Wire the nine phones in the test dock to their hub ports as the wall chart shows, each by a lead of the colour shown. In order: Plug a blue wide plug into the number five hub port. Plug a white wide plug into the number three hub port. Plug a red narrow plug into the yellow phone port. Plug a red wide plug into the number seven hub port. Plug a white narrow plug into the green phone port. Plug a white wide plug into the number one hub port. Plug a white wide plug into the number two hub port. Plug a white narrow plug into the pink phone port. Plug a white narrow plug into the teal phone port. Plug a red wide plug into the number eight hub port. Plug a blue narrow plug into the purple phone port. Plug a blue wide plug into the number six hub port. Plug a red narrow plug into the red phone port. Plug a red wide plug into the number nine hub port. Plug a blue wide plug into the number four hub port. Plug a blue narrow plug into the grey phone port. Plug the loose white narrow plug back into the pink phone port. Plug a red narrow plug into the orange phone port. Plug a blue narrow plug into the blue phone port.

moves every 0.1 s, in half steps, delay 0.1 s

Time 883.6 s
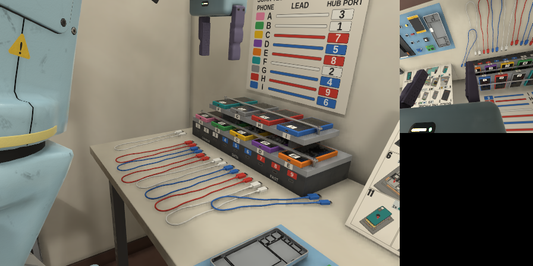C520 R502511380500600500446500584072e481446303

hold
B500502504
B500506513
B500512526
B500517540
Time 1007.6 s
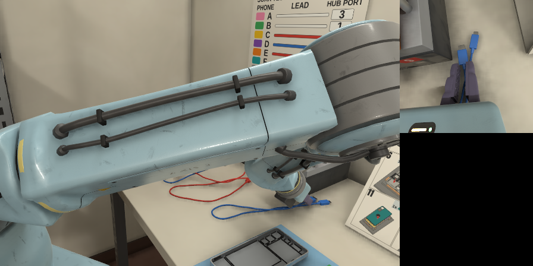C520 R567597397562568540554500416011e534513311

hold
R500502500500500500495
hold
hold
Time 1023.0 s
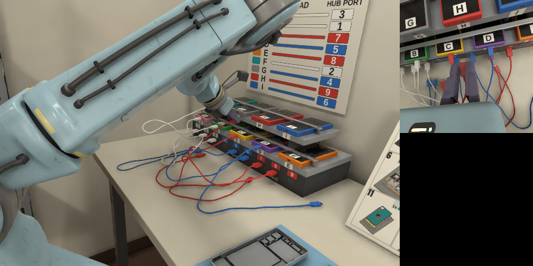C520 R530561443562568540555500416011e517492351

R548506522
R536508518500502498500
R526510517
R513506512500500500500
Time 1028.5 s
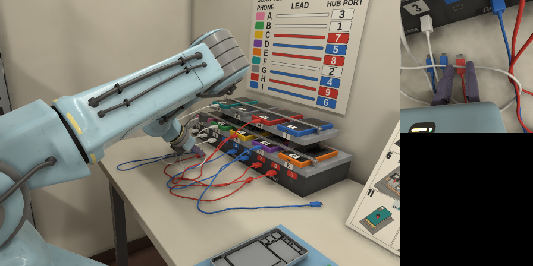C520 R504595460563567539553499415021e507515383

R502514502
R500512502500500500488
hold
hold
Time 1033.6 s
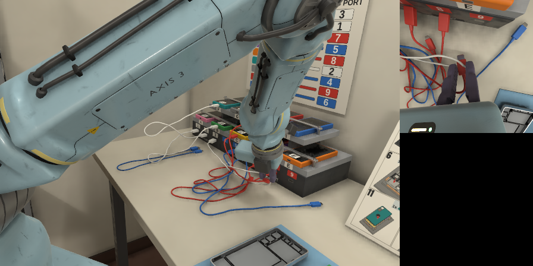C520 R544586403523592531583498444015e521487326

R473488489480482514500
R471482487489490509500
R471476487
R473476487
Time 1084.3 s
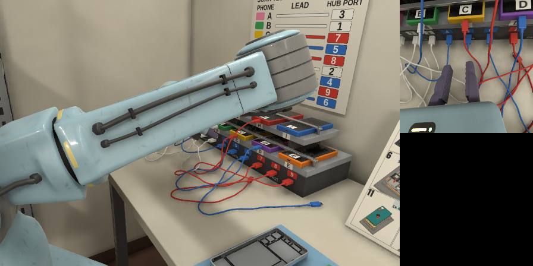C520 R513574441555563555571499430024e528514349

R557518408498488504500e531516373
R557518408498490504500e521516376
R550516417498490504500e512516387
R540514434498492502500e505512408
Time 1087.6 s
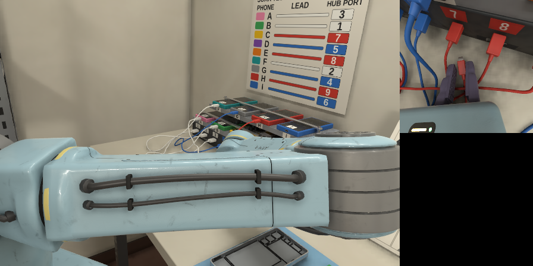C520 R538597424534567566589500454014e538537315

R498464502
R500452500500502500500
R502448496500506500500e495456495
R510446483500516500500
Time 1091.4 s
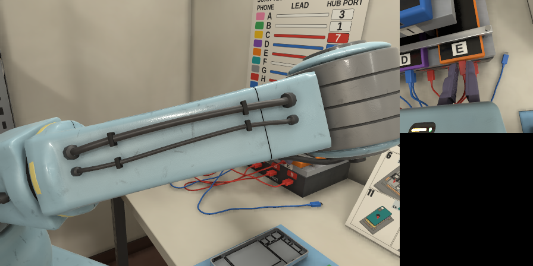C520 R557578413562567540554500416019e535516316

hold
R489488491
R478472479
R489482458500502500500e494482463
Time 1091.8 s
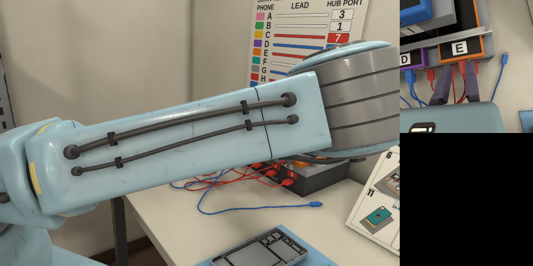C520 R557577413562567540555500416024e534515316

R509508439500504500500
R531536423500506500500
R542550420500506500500e505542426
R540550432e503548438
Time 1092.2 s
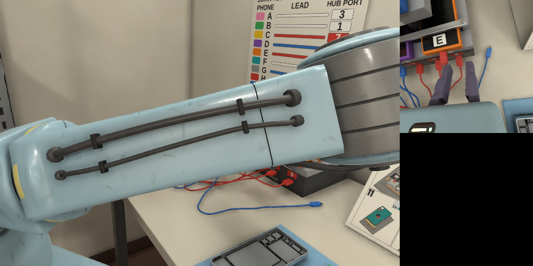C520 R558578400563567538552500415024e534514305

R530538449500504500500e500532452
R515520472e499518476
hold
hold
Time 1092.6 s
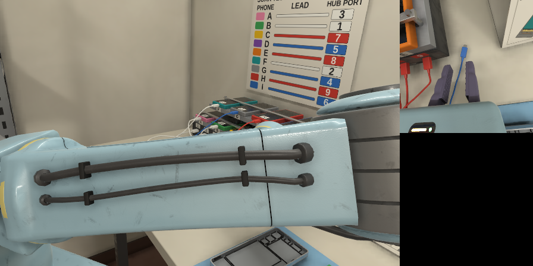C520 R564586389564567537550500413024e534521295

R500500500
R502502500
R507510505
R517520512
R524528515500500502500
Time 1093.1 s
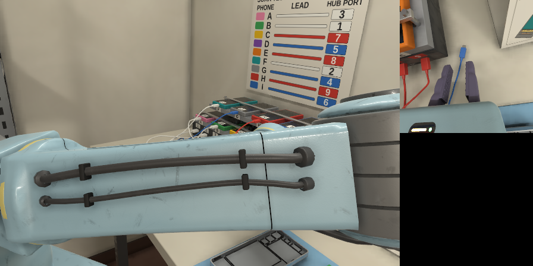C520 R565586389564567537550500413024e534522295

R528532517
R526530515
R521528513
R513524508e505530507
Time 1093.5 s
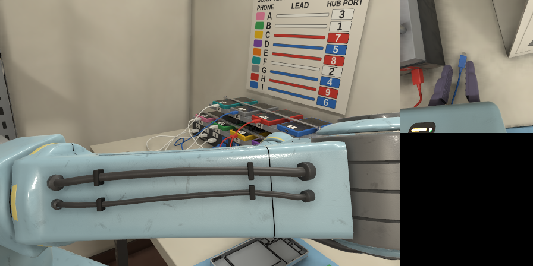C520 R570593393564568537550500413024e536528299

R509520505
R506512503
hold
hold
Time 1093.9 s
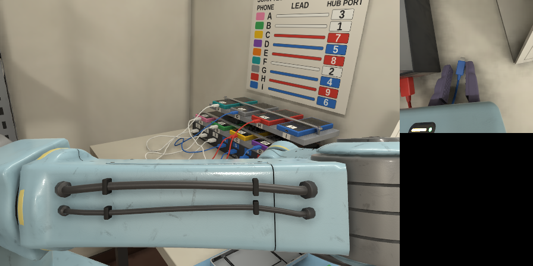C520 R573597394564568537550500413024e537532300

R500500500500500500482
hold
hold
hold
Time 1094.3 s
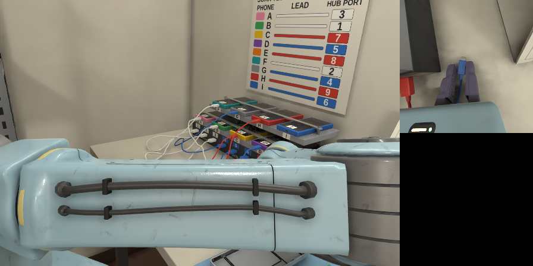C520 R573597394564568537550500413012e537532300

hold
hold
R496480498
R492458497
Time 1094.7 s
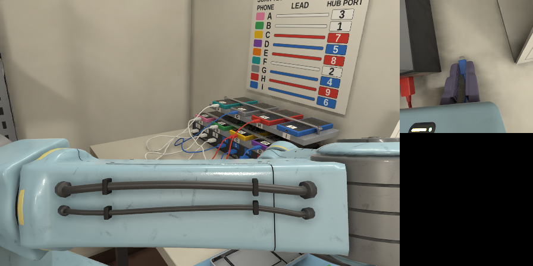C520 R573597394564568537550500413011e537532300

R479436493
R465424488e484432482
R444418483500498500500e479428477
R428424481e474422479
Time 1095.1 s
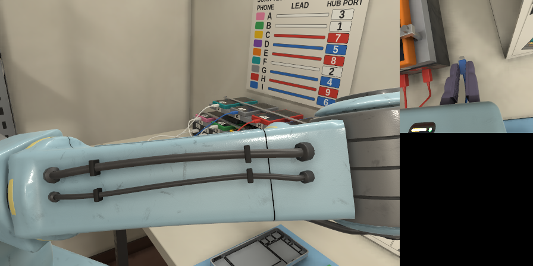C520 R568585393564567537550500413011e534521298

R420424482500498500500e469416486
R417426490e468416494
R414436510500498500500e469422521
R415450536e476432549
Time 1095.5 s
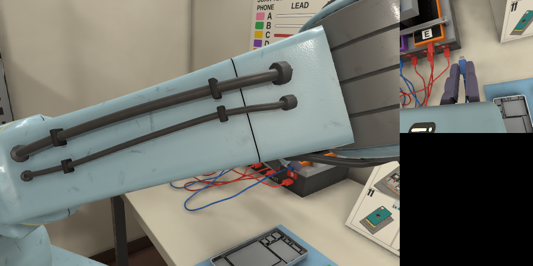C520 R552568389564567538551500414011e528503294

R433470569500498502500e490456581
R461488592e502482599
R499500597500498500500e511510590
R529502590500496500500e514528570
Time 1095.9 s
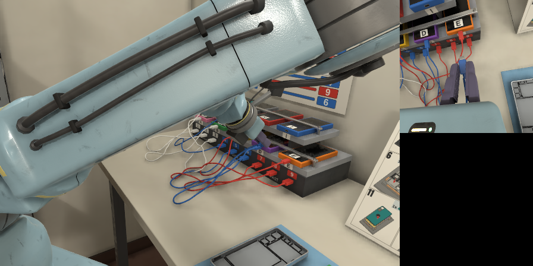C520 R538561399563568539552500415011e526494310

R549500578e516536554
R556500573e515536546
R554504557e512534538
R547506542e511532527
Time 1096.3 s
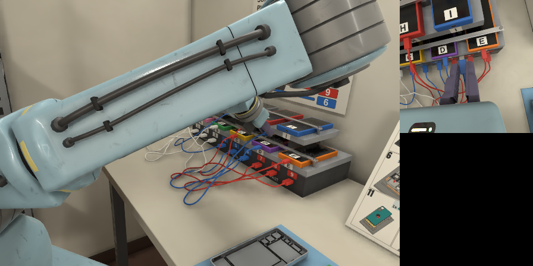C520 R546561420562568539554500416011e529500324

R539508529
R530510522
R517508510
R506502503
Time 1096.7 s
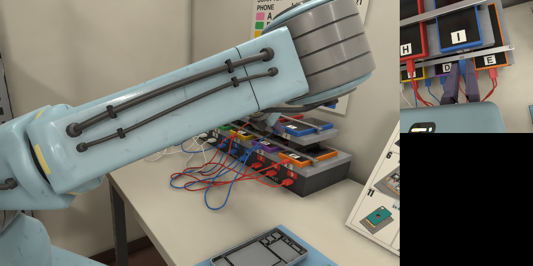C520 R554563427562568540554500416011e530506329

hold
hold
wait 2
R504500500500498498500
R508500503
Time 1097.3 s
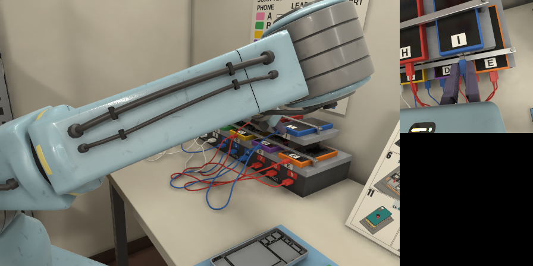C520 R556563428562568540554500416011e530506329

R510500503500500500500
R509500505
R509500507
R509500507
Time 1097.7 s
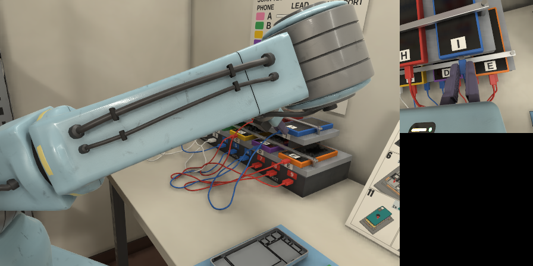C520 R557563428562568540554500416011e531507330

R513500508
R515500510
R517500510
R502500500500500500500
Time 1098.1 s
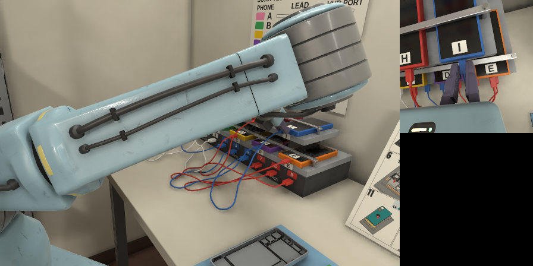C520 R558564429561568540555500416011e531507330

hold
hold
hold
hold
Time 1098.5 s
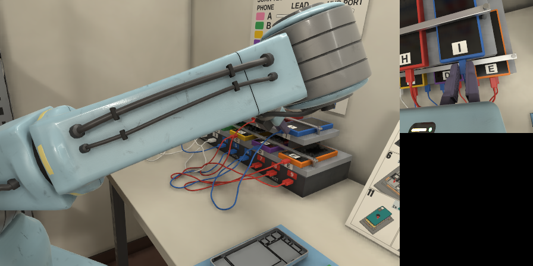C520 R558563429561568540555500416011e531507330

hold
R502500500500500498514
R502500500500500498513
hold
hold
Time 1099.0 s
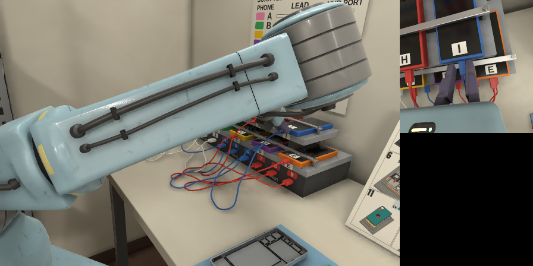C520 R559563429562568540555500416024e531507330

hold
R491490493
R480474485
R466460484502500498500
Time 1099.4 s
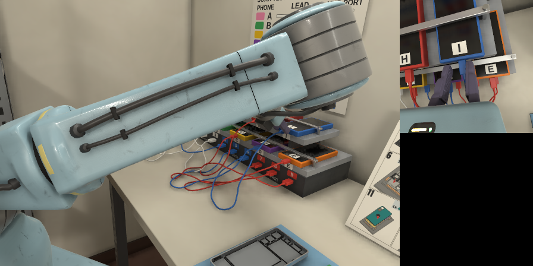C520 R558563429562568540555500416025e530506330

R451454488502496498500e484458484
R434448498502492496500e481456490
R420446509505488495500e476454499
R412444516505486495500e471452505
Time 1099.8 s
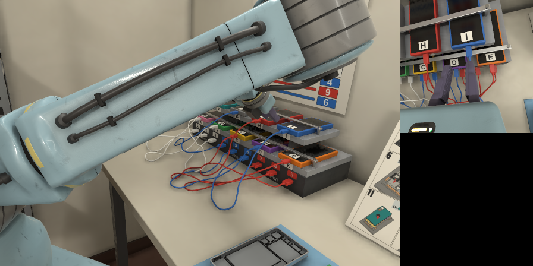C520 R550555426562566542556500417024e527497327

R412446516505486495500e469452510
R411446518507486493500e469452510
R409444517507486493500e466454512
R410444515505486495500e464456512
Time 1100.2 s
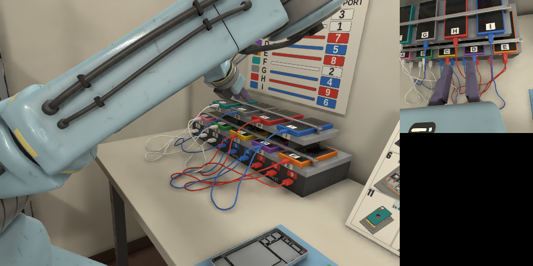C520 R528541430560561552566501425025e520486328

R412446516505486495500e464456514
R428456514505488495500e470464513
R448470510502492496500e477476509
R471482507502496498500
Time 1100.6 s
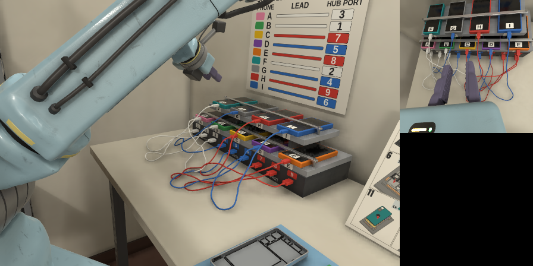C520 R510530433557556560573500431025e513477331

R490492503
hold
R500500500
hold
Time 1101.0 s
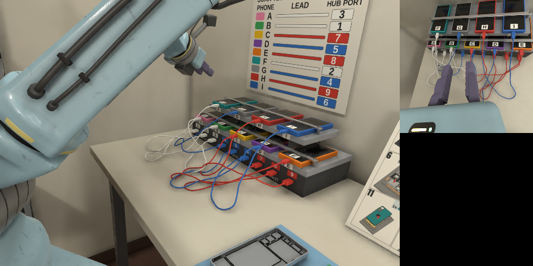C520 R507527434556555562574500433024e511475332

hold
hold
hold
hold
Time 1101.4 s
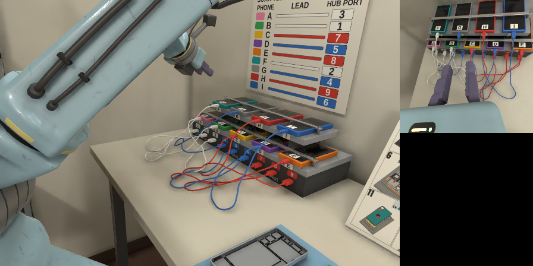C520 R506527434556555562574500433025e511475332

hold
hold
hold
hold
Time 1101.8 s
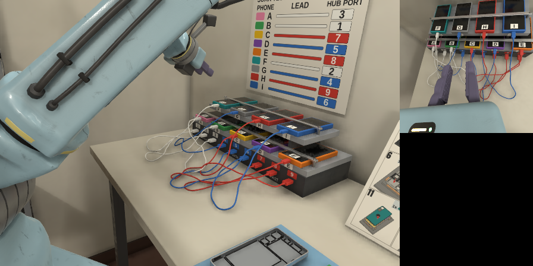C520 R506527434556555562574500433025e511475332

done
